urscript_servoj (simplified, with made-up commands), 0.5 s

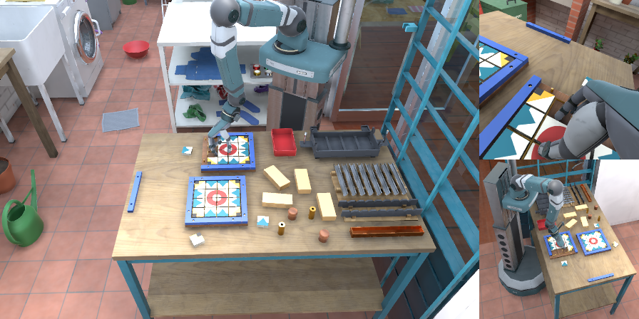R joints 20 63 130 -45 46, 436 -99 40, 21 39 -90, 54 -81 -22, 28, tips 15 16 125, 15 72 126, 7 45 64. Torso joints 818. Base. Camera 1339 546 1067, -61 -37 -70, -52 85 0
servoj([0.3470, 1.1077, 2.2688, -0.7904, 0.8111])
rq_move(181)
set_thumb([0.015, 0.016, 0.125])
set_index([0.015, 0.072, 0.126])
set_middle([0.007, 0.045, 0.064])
set_torso([0.818])
set_base([0.000, 0.000, 0.0000])

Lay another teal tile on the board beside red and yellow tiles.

servoj([0.1137, 0.9838, 2.2206, -0.6425, 0.5715])
rq_move(151)
set_thumb([0.015, 0.009, 0.125])
set_index([0.015, 0.083, 0.125])
set_middle([0.006, 0.044, 0.074])
set_base([0.000, 0.000, 0.0001])
